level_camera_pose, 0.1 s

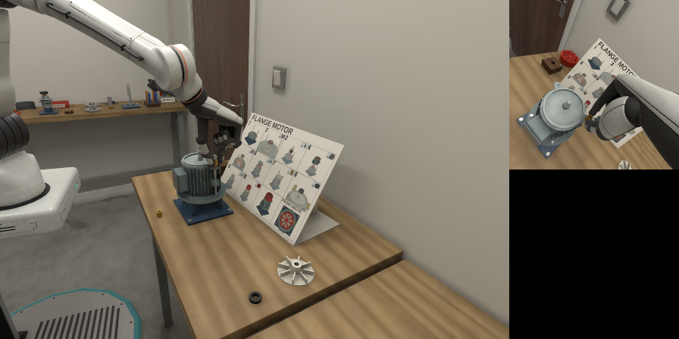R -101 316 778, 0 100 1, 66 -1 75, 3, tips 20 48 177, 23 82 179, 9 63 99, -14 58 88, -31 58 79. Base. Camera 512, 1 41 91, 100 -3 0
R475579445500600501566499575003t500500500i500500500m500500500r500500500l500500500 B500500500

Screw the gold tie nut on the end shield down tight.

R474579445500600501566499575008t500496500i502504500l501500500
